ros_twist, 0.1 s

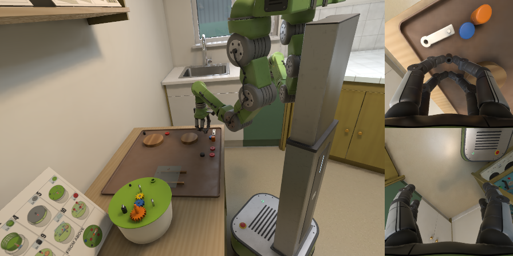R 251 -385 85, 0 0 -100, 0 100 0, 126, tips 18 -74 147, 18 74 147, -18 74 147, -18 -74 147. L 426 117 33, 0 0 -100, -22 97 0, 9, tips 18 13 146, 18 -13 146, -18 -7 146, -18 5 146. Base. Camera -328 855 647, 66 -57 -49, -70 -71 -12

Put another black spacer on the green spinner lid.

right_twist: {linear: {x: -0.004, y: 0.001, z: 0.001}, angular: {x: 0.00, y: 0.00, z: 0.00}}
right_gripper: {position: 0.126}
right_thumb: {thumb_x: 0.000, thumb_y: 0.000, thumb_z: 0.000}
right_index: {index_x: 0.000, index_y: 0.000, index_z: 0.000}
right_middle: {middle_x: 0.000, middle_y: 0.000, middle_z: 0.000}
right_ring: {ring_x: 0.000, ring_y: 0.000, ring_z: 0.000}
left_twist: {linear: {x: 0.133, y: -0.021, z: 0.095}, angular: {x: 0.00, y: -0.01, z: -0.09}}
left_gripper: {position: 0.000}
left_thumb: {thumb_x: 0.000, thumb_y: 0.000, thumb_z: 0.000}
left_index: {index_x: 0.000, index_y: 0.000, index_z: 0.000}
left_middle: {middle_x: 0.000, middle_y: 0.000, middle_z: 0.000}
left_ring: {ring_x: 0.000, ring_y: 0.000, ring_z: 0.000}
cmd_vel: {linear: {x: 0.000, y: 0.000}, angular: {z: 0.00}}
